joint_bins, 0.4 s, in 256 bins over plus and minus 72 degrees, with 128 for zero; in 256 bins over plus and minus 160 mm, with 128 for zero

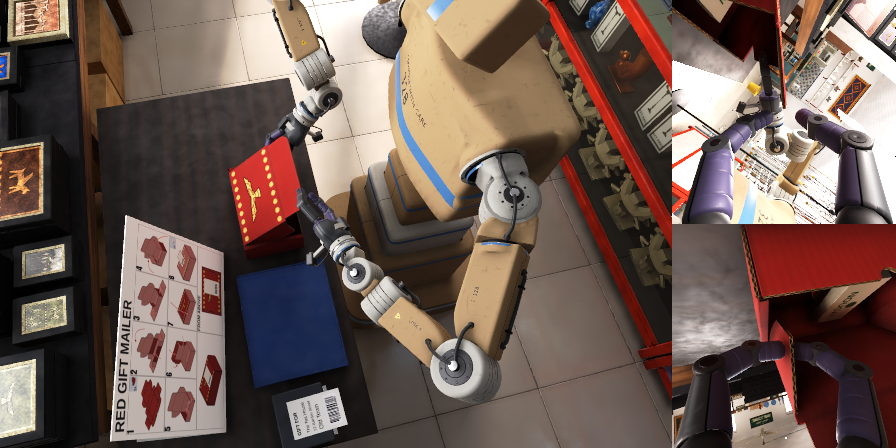R joints 93 17 -120 124 -50 -64 93, 424 -87 98, 70 28 -66, -12 95 28, 0, tips 0 -7 129, 0 9 130. L joints 81 62 -117 127 11 7 -81, 354 85 213, 28 -94 -21, 63 1 78, 22, tips 0 20 146, 0 -18 146. Torso joints 411. Base. Camera 445 562 1191, -13 -37 -92, -97 23 4

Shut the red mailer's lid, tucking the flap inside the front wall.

128 128 128 128 128 128 128 0 128 128 128 128 128 128 127 123 130 128 128 123 129 44 128 128 128 128 128 128 128 128 128 128
